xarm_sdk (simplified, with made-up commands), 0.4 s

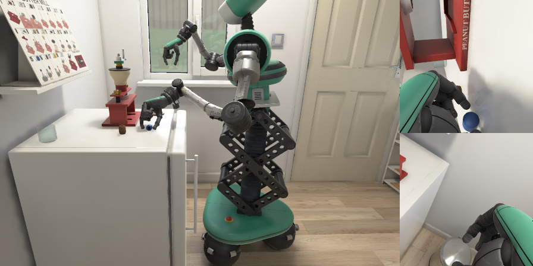R 459 -104 1071, -3 15 -99, 98 20 0, 17, tips 15 24 124, 15 70 125, 7 43 74, -10 41 66, -21 39 60. L 424 387 865, -7 76 -64, -99 -11 -2, 19, tips 15 -23 125, 15 -70 126, 6 -43 74, -10 -40 66, -21 -39 59. Base. Camera 56 1368 1219, 15 -93 -35, -99 -16 2
right.set_servo_cartesian([459.1, -103.7, 1071.0, 179.7, -8.6, 101.7])
right.set_gripper_position(152)
right.move_thumb(15.2, 24.3, 124.4)
right.move_index(15.1, 69.6, 125.3)
right.move_middle(6.7, 43.4, 74.3)
right.move_ring(-9.8, 40.6, 66.3)
right.move_little(-21.0, 39.0, 59.5)
left.set_servo_cartesian([423.6, 386.5, 864.9, -178.2, 49.9, -82.3])
left.set_gripper_position(168)
left.move_thumb(15.1, -22.8, 124.7)
left.move_index(15.2, -70.4, 125.6)
left.move_middle(6.2, -43.3, 74.2)
left.move_ring(-9.8, -40.5, 65.7)
left.move_little(-21.4, -38.8, 59.2)
base.move(0.0, 0.0, 0.0)

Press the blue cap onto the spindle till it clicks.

right.set_servo_cartesian([459.2, -103.7, 1071.0, 179.7, -8.6, 101.7])
right.set_gripper_position(149)
right.move_thumb(15.4, 24.5, 124.4)
right.move_index(14.6, 69.8, 125.4)
right.move_middle(6.6, 43.5, 74.5)
right.move_ring(-9.8, 40.7, 66.3)
right.move_little(-20.8, 38.9, 59.5)
left.set_servo_cartesian([423.6, 386.7, 864.9, -178.2, 49.9, -82.3])
left.set_gripper_position(56)
left.move_thumb(15.2, -32.1, 124.7)
left.move_index(15.3, -61.0, 125.7)
left.move_middle(6.2, -43.4, 74.4)
left.move_ring(-9.8, -40.4, 65.8)
left.move_little(-21.2, -38.8, 59.2)
base.move(-0.2, 0.0, 0.0)
